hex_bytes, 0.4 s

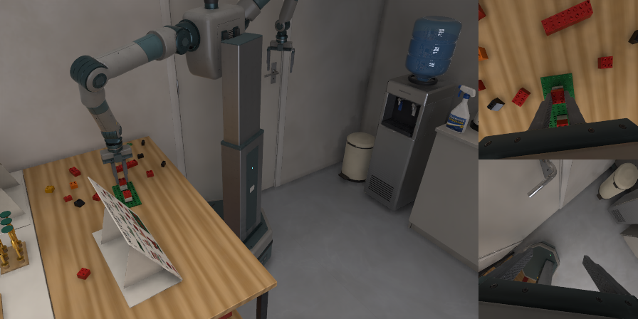R 245 704 2161, 0 100 0, 96 0 -26, 128. L -547 970 1372, 0 100 0, 89 0 46, 30. Base. Camera 1030, 0 53 85, 100 0 0

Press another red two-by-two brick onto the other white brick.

7FD7FC7FE800800800000802800808800800800D6E800800800
